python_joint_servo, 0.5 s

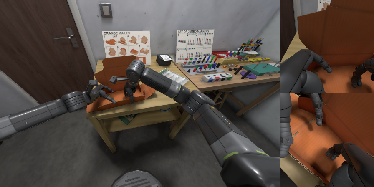R joints 79 21 -62 89 57 -95 43, 540 -51 831, -30 -7 -95, 91 26 -31, 74, tips 18 6 124, 24 96 124, 5 94 124, -10 40 66, -21 39 60. L joints 84 45 -86 109 33 -44 114, 581 56 850, 19 -70 -69, -97 -23 -3, 96, tips 26 39 104, 21 -65 126, 2 -122 123, -15 -130 110, -36 -119 90. Torso joints 184. Base. Head -12 36. Camera 153 -16 1268, 68 -17 -71, -21 -98 3
right.servo_j([1.374, 0.362, -1.082, 1.561, 0.998, -1.652, 0.742])
right.gripper.move(0.074)
right.move_thumb(0.018, 0.006, 0.124)
right.move_index(0.024, 0.096, 0.124)
right.move_middle(0.005, 0.094, 0.124)
right.move_ring(-0.010, 0.040, 0.066)
right.move_little(-0.021, 0.039, 0.060)
left.servo_j([1.463, 0.782, -1.504, 1.902, 0.584, -0.759, 1.985])
left.gripper.move(0.096)
left.move_thumb(0.026, 0.039, 0.104)
left.move_index(0.021, -0.065, 0.126)
left.move_middle(0.002, -0.122, 0.123)
left.move_ring(-0.015, -0.130, 0.110)
left.move_little(-0.036, -0.119, 0.090)
torso.move(0.184)
base.move(0.000, 0.000, 0.000)
head.move(-0.212, 0.637)

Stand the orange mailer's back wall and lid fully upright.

right.servo_j([1.361, 0.348, -1.103, 1.514, 1.019, -1.671, 0.723])
right.gripper.move(0.076)
right.move_index(0.025, 0.098, 0.125)
right.move_middle(0.005, 0.097, 0.125)
right.move_little(-0.021, 0.039, 0.059)
left.servo_j([1.447, 0.759, -1.509, 1.882, 0.515, -0.770, 1.982])
left.move_thumb(0.015, 0.036, 0.106)
left.move_middle(0.004, -0.117, 0.125)
left.move_ring(-0.015, -0.130, 0.111)
torso.move(0.182)
head.move(-0.211, 0.637)
